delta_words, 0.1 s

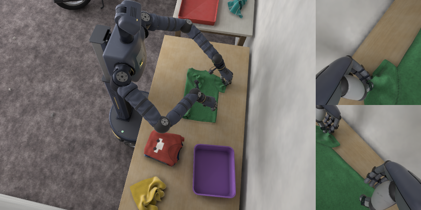R 305 1515 757, 4 100 1, 100 -4 1, 27, tips 16 26 124, 21 68 125, 4 68 125, -12 68 122, -28 70 109. L 454 1586 973, 4 100 -3, -78 6 62, 0, tips 15 -45 122, 17 -59 126, 4 -55 125, -13 -50 122, -27 -53 109. Base. Camera 2382, -2 89 45, 100 2 0

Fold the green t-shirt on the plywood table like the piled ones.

R right 16 down 11 near 33 cw 4 open 1i500500500m500500501r499500500l500500500 L down 8 away 2 tipleft 1t504475487i502521491m500508496r500500500l500500500 B500500500
